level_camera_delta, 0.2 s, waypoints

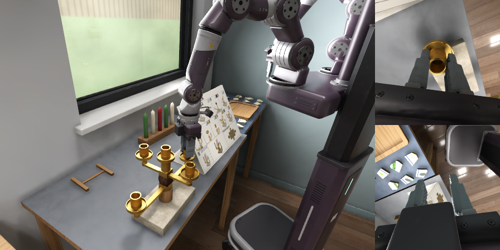R 476 261 1174, 1 100 0, 71 0 -71, 40. L 20 432 662, 0 100 0, 44 0 -90, 28. Base. Camera 582, 2 44 90, 100 -5 0

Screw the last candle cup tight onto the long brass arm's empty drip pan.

R500500500500500501500 L500500500500609501491 B500499500
